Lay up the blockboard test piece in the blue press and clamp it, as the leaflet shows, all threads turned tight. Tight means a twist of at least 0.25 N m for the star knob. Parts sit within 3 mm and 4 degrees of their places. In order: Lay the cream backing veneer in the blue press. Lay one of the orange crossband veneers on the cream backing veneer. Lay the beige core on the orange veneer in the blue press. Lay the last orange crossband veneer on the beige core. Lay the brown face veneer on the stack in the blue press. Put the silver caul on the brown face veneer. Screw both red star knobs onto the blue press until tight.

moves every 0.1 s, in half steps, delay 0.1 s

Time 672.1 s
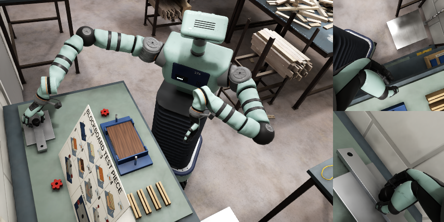C548 R380742432500600500419500441033t513516604i518562605m504562605e426674512 L546722411451552430463415463014t513474604i518448605m504448605e620695406

Rt500504500i500496500m500495500
Rt500504500i500496500m500495500
Rt500504500i500496500m500495500
Rt500499500i500496500m500495500
Ri500498500m500495500
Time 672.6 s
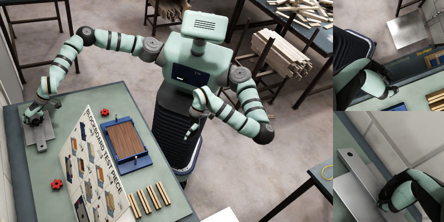C548 R380742432500600500419500441023t513520605i518557605m504555605e426674512 L546722411451552430463415463014t513474604i518448605m504448605e620695406

Ri500501500m500495500
Rt500506499i500498499m500499499
Rt501512498i500494499m500499499
hold
Ri500495499m500498499
Ri500494498m500496498
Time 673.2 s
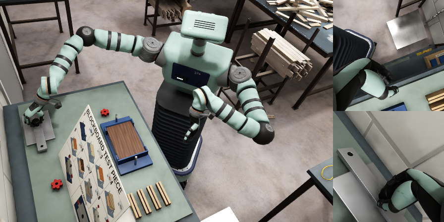C548 R380742432500600500419500441019t513522604i518555605m504552605e426674512 L546722411451552430463415463014t513474604i518448605m504448605e620695406

Rt500509498
Rt500510498
Rm500497499
Rt501510498
Ri499494498
R504492502t501510498
R504490502t501511497i499493498
hold
Rt501512497i500492498m500496498
Ri500491498
hold
R504480502
R504460502
R510438505
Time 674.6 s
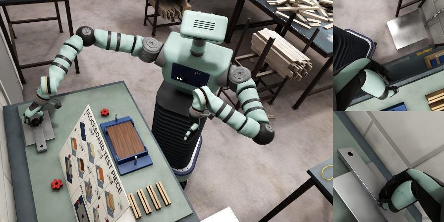C548 R380741432500600500419500441018t513522604i518554605m504551605e426674512 L546723411451552430463415463014t513474604i518448605m504448605e621695406

R521420511e505472514
R543422522
R572440538
R589454551
R593458557
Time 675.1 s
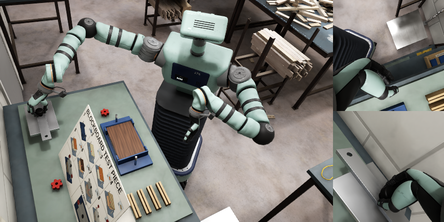C548 R389726436500600500419499441018t513522604i518554605m504551605e427667522 L546722411451552430463415463014t513474604i518448605m504448605e621695406

R597460549
R604460534
R609462516
R610466500
R611468484
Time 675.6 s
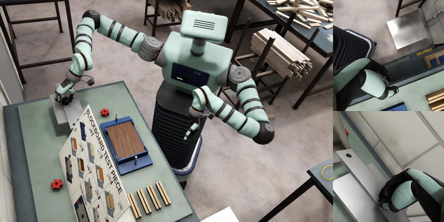C548 R415717447499600499419499441018t512522604i518554605m504551605e429666536 L546722411451552430463415463014t513474604i518448605m504448605e621695406

R609472472
R606476462
R606478454m500497499e507470405
R603482450e516466397
R601484448e526468392
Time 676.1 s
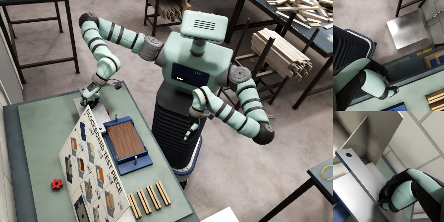C548 R444713438500600500419500441018t512522604i518554605m504551605e429661519 L546723411451552430463415463014t513474604i518448605m504448605e620695406

R599490448e534472394
R599496448500500498500e544474395
R595504451e551482399
R590514457e553490407
R570524470t502513497i498490497m500499500e546500425
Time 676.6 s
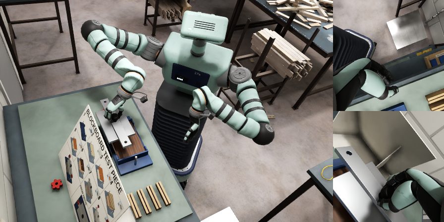C548 R471713423500600500419500442017t512522604i519555605m503550604e439654490 L546723411451552430463415463014t513474604i518448605m504448605e620695406

R539532486
R514526497
hold
R500494504
R502490504500498500500
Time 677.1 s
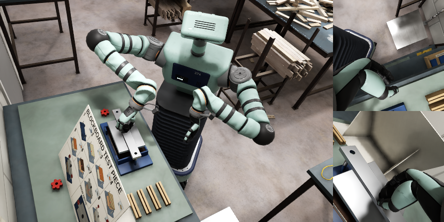C548 R481722418500600500419500442018t513522605i517555605m503551605e446655479 L546723410451552430463415463014t513474604i518448605m504448605e620695406

hold
hold
R500498502500498498500
R500506502502496496500
R500506504502496498500
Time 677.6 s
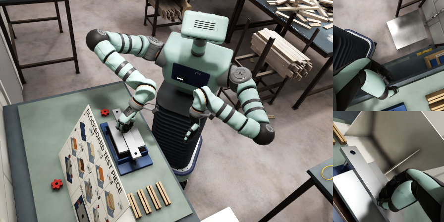C548 R481722418501600501420501440018t513522605i517555605m503552605e445656479 L546723411451552430463415463014t513474604i518448605m504448605e620695406

R500504504502496498500
R502502502
R502502502t500513496
R502500504
R502498504
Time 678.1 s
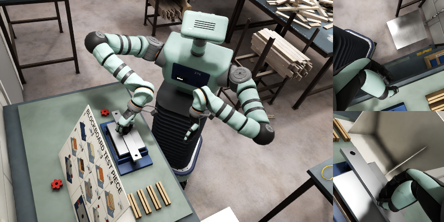C548 R481726418503600502421504438018t513522605i517555605m503552605e444658479 L546723411451552430463415463014t513474604i518448605m504448605e620695406

R502496502
hold
hold
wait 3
R500492504
Rt499512497i500490497
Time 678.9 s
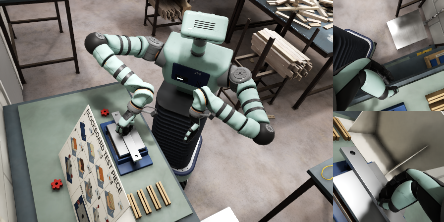C548 R481727418503600502421504438018t513522604i517555605m503552605e444659478 L546723411451552430463415463014t513474604i518448605m504448605e620695406

hold
hold
R502498502
R502510502t499509498i500493498
R502512502t500503500i500498500m500499500
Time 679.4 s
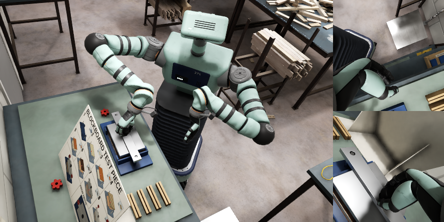C548 R481729418503600502421504438018t513522604i517554605m503552605e444659478 L546723411451552430463415463014t513474604i518448605m504448605e620695406

R502508504t500499500i500501500m500501500
Rt500499500i500501500m500502500
R500498504t500499500i500502500m500503500
R500498502t500498500i500502500m500503500
Rt500495500i500505500m500507500
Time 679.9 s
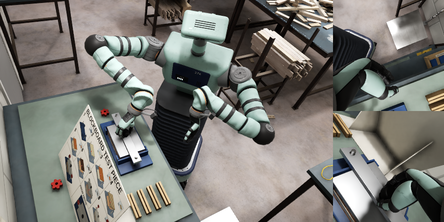C548 R481731418503600502421504438023t513520605i517557606m503554606e444661477 L546722411451552430463415463014t513474604i518448605m504448605e620695406

Rt500490500i500510500m500513500
Rt500488500i500512500m500515500
Rt500492500
hold
hold
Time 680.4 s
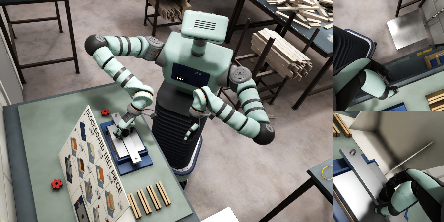C548 R481731418503600502421504438048t512509605i517570606m503570606e444661477 L546723411451552430463415463014t513474604i518448605m504448605e620695406

R500492502
R500472502
R502448502
R502440502
R502446502
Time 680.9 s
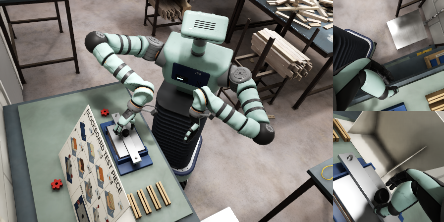C548 R481724418503600502421504438050t512508605i517570606m503571606e444658479 L546723411451552430463415463014t513474604i518448605m504448605e620695406

R500466502
hold
hold
hold
hold
hold
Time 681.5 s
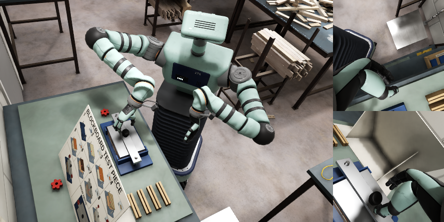C548 R480719418503600502421504438050t512508605i517570606m503571606e444655481 L546723411451552430463415463014t513474604i518448605m504448605e620695406

Ri500501500m500499499
R502496502t500496500i499506500m500490497
Rt500489500i497512500m501474483
Rt500484499i496514499m502469468
Rt500485498i496513498m502476465
Rm501490476
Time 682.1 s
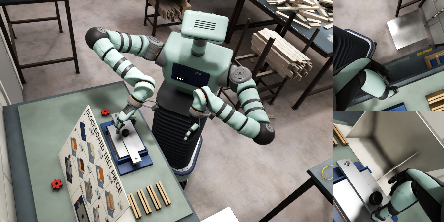C548 R481719418503600502421504438054t512496605i514583605m504542583e444655481 L546723411451552430463415463014t513474604i518448605m504448605e620695406

hold
Ri500501500m500499495
Rm500500496
B502501505
B506503518
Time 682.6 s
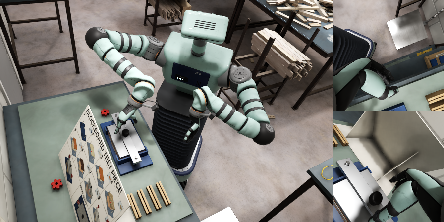C548 R481719418503600502421504438060t512490603i513589604m505536564e444655481 L546722411451552430463415463014t513474604i518448605m504448605e620695406

B512506535
B518509549
B521511557
B521512559
B519511554
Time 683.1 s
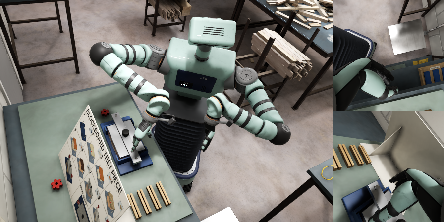C548 R501719396503600503433504426060t512490603i513588604m505537563e453655456 L567723399463552423470415457014t513474604i518448605m504448605e638695408

R501492510498500500500 B515508542
B509505526
hold
hold
hold
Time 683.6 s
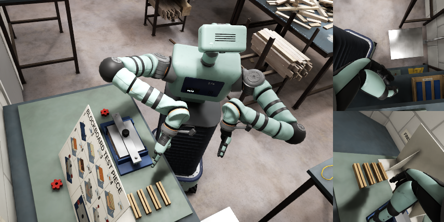C548 R517718384502600503441503419060t512490603i513588604m505537563e464654435 L583723395472552419475415454014t513474604i518448605m504448605e655695411

hold
hold
hold
hold
hold
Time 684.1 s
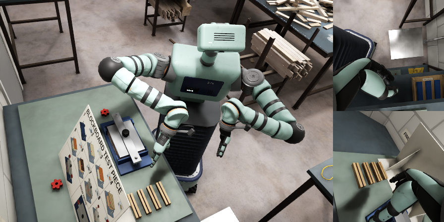C548 R517719384502600503441503419060t512490603i513588604m505537563e464655435 L582723395472552419474415454014t513474604i518448605m504448605e654695411

hold
hold
hold
hold
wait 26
R500494502t500502501i500499501
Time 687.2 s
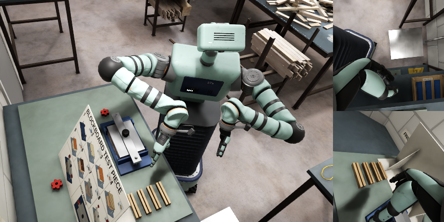C548 R517718384502600502441503419060t512490603i513588604m505537563e464655435 L582722395472552419474415454014t513474604i518448605m504448605e654695411

R500474500500498500500t501511501i500494501
R498448498498496498500t501516501i500488501
R492416492498492498500t500514501i500487501
R485388483498488496500t500503500i500496500
R476380465496486496500t500509500i500489500m500500498
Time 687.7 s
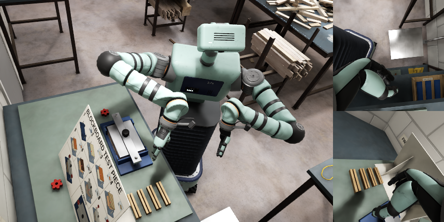C548 R516708383503600502444503417041t513503605i513577605m505537563e463651439 L582723395472552419474415454014t513474604i518448605m504448605e654695411

R467384450496486496500t500502500i500499500m500500499
R452398435496484494500t500504500i500496500
R436412425494482494500t500510499i500490499
R418434422494482496500t499500500i500499500m500500501
R402456423494482496500t500508499i500491499m501500500
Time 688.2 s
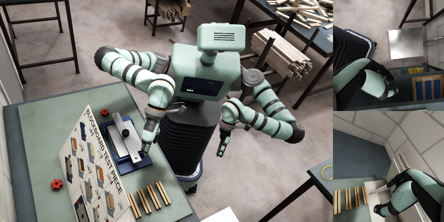C548 R502677366509600499459503409027t513512605i513567605m505537562e460649443 L582723395472552419474415454014t513474604i518448605m504448605e654695411

R388480434492482494500t500496500i500505500m500500501
R379500449492484494500
R374520469494484496500t500495500
R373536487494484496500
R378550503494486496500
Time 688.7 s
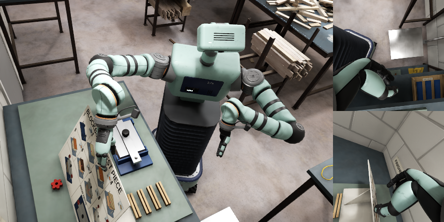C548 R470676351515599497475500403032t513509604i513570605m505537563e454658443 L582722395472552419474415454014t513474604i518448605m504448605e654695411

R383558514496486498500
R389568522496486496500
R397576528496488496500
R406584531496488498500e473538527
R414592533496486498500e479538521
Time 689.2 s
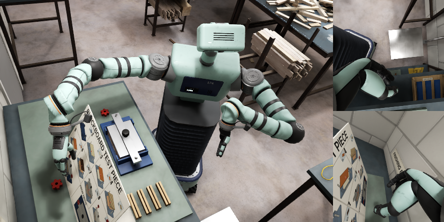C548 R441693355519598495487497401032t513509604i513570605m505537563e444670451 L582722395472552419474415454014t513474604i518448605m504448605e654695411

R426600530496486496500
R437608527496488496500
R455612520498488498500
R471608514498488498500
R484584509498492498500
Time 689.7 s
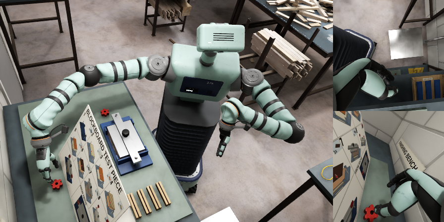C548 R421725362523597494500494400032t513509604i513571605m505537563e439683455 L582722395472552419474415454014t513474604i518448605m504448605e654695411

R494554506498494500500
R500524506
hold
R504494504500500500500
R504494502
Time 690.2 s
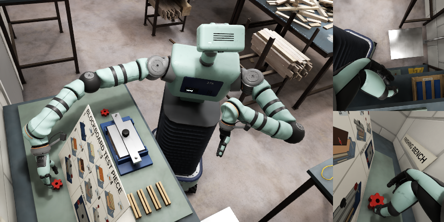C548 R419736363524597494504493400032t513509604i513571605m505537563e439691454 L582722395472552419474415454014t513474604i518448605m504448605e654695411

hold
R502498502
R502508502
R504518504
R502526504500498500500e510530491
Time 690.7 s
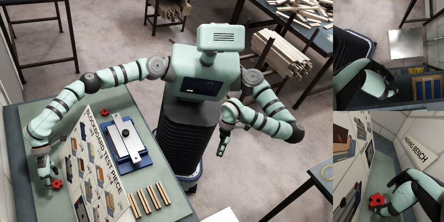C548 R419738363525597494504493400032t513509604i513571605m505537563e440692453 L582722395472552419474415454014t513474604i518448605m504448605e654695411

R502530502
R502530502
R504522504
R504510504
hold
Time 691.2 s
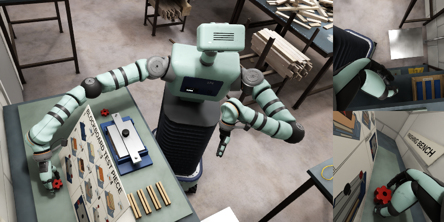C548 R419746363525597494505493400032t513509604i513571605m505537563e441697452 L582723395472552419474415454014t513474604i518448605m504448605e654695411

hold
Rt500504500i500497500
Rt500506500i500495500
Ri500495500
Rt500505500i500495500
Rt500504500i500495500
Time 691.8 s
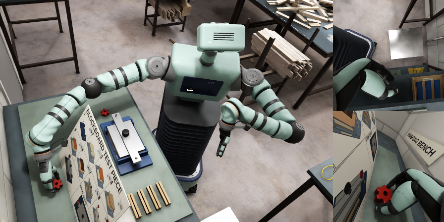C548 R419746363525597494505493400026t513513604i513567605m505537563e441698452 L582722395472552419474415454014t513474604i518448605m504448605e654695411

Rt500504500i500495500
Ri500495500
Rt500504500i500495500
Rt499500500i500499500
Rt501510498i501490498m500500498
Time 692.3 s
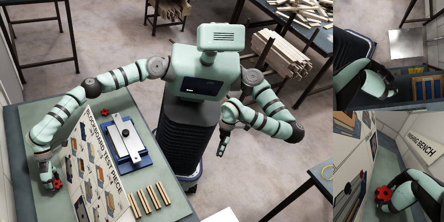C548 R419746363525597494505493400019t513517604i513561605m505537563e441698452 L582722395472552419474415454014t513474604i518448605m504448605e654695411

Rt501518496i502483495m500500497
Rt502520495i502481494
Rt501517496i502484496m500500497
Rt501516496i502485496m500500497
hold
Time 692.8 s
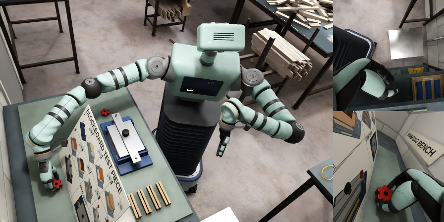C548 R419746363525597494505493400016t513519604i513558605m505537559e441698452 L582722395472552419474415454014t513474604i518448605m504448605e654695411

Rm500500497
hold
hold
Rm500500498
hold
hold
Rm500501498
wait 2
R504474502
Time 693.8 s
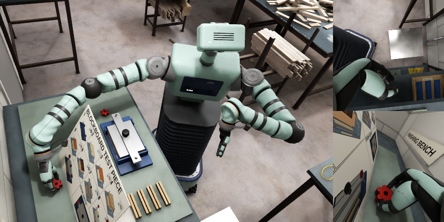C548 R419746363525597494505493400016t513519604i513559605m505538553e441698452 L582722395472552419474415454014t513474604i518448605m504448605e654695411

R504450504
R504428504
R506410504
R508392506
R511380509500498500500
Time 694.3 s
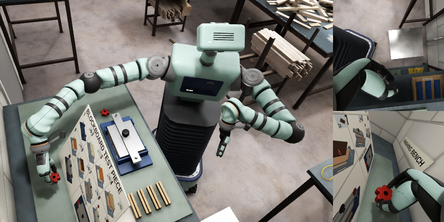C548 R420729363525597494505493400016t513519604i513559605m505538553e439691454 L582722395472552419474415454014t513474604i518448605m504448605e654695411

R519374513500496500500t503519495i502482495
R527372517t503522493i503479493
R537376524500498500500t503526491i503476491e499444514
R548382531500496500500t503529489i504473489
R560390539t503531488i504470487
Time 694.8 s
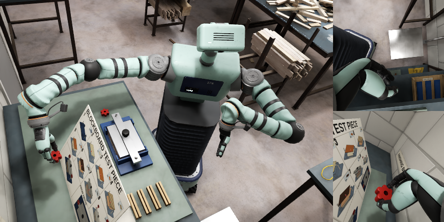C548 R426696367524597495507493400015t513520604i512558605m505538553e439677457 L582723395472552419474415454014t513474604i518448605m504448605e654695411

R571398544500496498500t504532487i506469486
R583410550500494498500
R591420553
R597434559500496500500
R604450562500494498500
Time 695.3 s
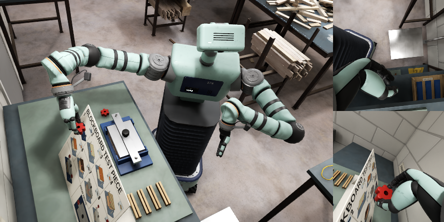C548 R448671380524597495510493401014t514521604i513558605m505538553e438667468 L582722395472552419474415454014t513474604i518448605m504448605e654695411

R608468564500494498500
R610488566502494498500
R608514566502492498500
R603536560500492498500t502531487
R583564550502494498500
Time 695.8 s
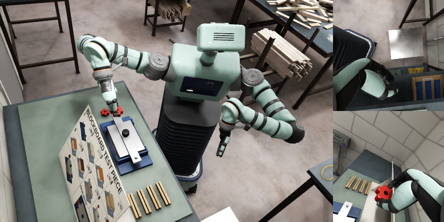C548 R476669397524597496515492401014t514521604i512558605m505538553e436663481 L582722395472552419474415454014t513474604i518448605m504448605e654695411

R560580537502494498500
R539568522502494498500
R523548513
R512524507
R506504504500498500500t502529489i505471488
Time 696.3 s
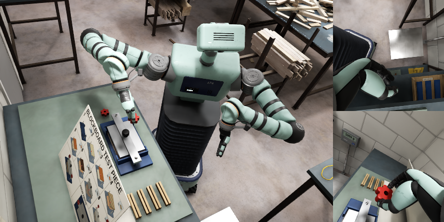C548 R488686404525597498519493402014t513521604i512558605m505538553e436663490 L582722395472552419474415454014t513474604i518448605m504448605e654695411

R502498502t501521493i504478492m500500499
Rt500513496i502486496
Rt501514496
B499500494
B498500484
